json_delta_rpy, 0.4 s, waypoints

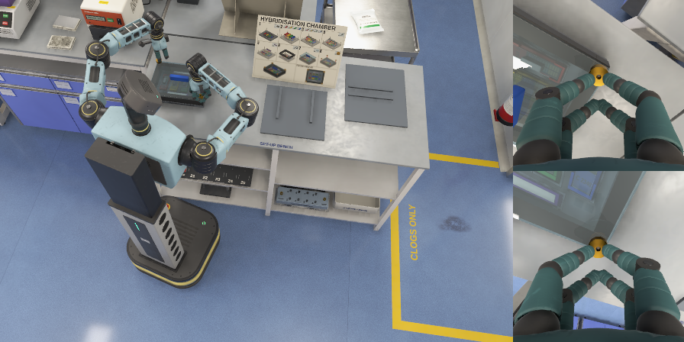R 463 -5 90, 1 0 -100, 65 -76 0, 8, tips 17 -12 132, 19 12 132, -19 5 130, -19 -4 130. L 603 280 89, 0 0 -100, 71 71 0, 8, tips 20 12 131, 19 -12 131, -19 -5 130, -19 5 129. Base. Camera -601 -697 1660, 45 17 -88, 40 -92 3

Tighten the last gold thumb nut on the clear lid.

{"right": {"position": {"x": -3.7, "y": 19.6, "z": -1.6}, "rotation": {"roll": -0.3, "pitch": 0.5, "yaw": -62.8}, "grip": 0.00, "thumb": {"thumb_x": 1.1, "thumb_y": 27.6, "thumb_z": -15.8}, "index": {"index_x": 0.0, "index_y": -37.0, "index_z": -25.0}, "middle": {"middle_x": 0.0, "middle_y": -31.2, "middle_z": -23.4}, "ring": {"ring_x": 0.0, "ring_y": 31.0, "ring_z": -24.2}}, "left": {"position": {"x": -18.3, "y": -3.8, "z": 0.1}, "rotation": {"roll": 0.0, "pitch": -0.4, "yaw": -62.5}, "grip": 0.00, "thumb": {"thumb_x": -0.9, "thumb_y": -23.8, "thumb_z": -13.8}, "index": {"index_x": 0.0, "index_y": 35.8, "index_z": -23.9}, "middle": {"middle_x": 0.0, "middle_y": 31.1, "middle_z": -23.4}, "ring": {"ring_x": 0.0, "ring_y": -30.0, "ring_z": -23.3}}, "base": {"forward": 0.0, "left": 0.2, "turn_left": 0.0}}
